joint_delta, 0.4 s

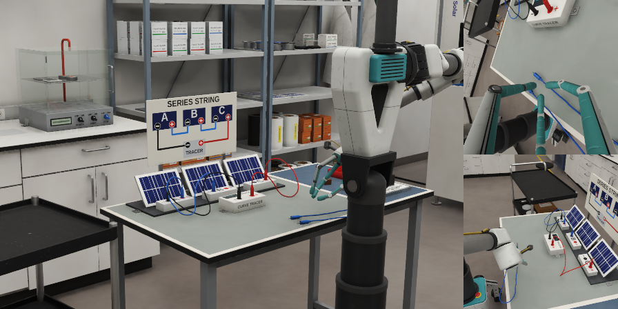R joints 75 89 -113 126 111 -27 115, 367 -257 74, 21 67 -71, -20 -68 -70, 22, tips 0 -17 199, 16 9 199, -15 9 199. Torso joints 466. Base. Camera -960 1460 687, 69 -69 -22, -70 -71 1

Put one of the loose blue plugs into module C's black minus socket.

R484462482496458544542501t500499500i500500500m500500500 B500500500
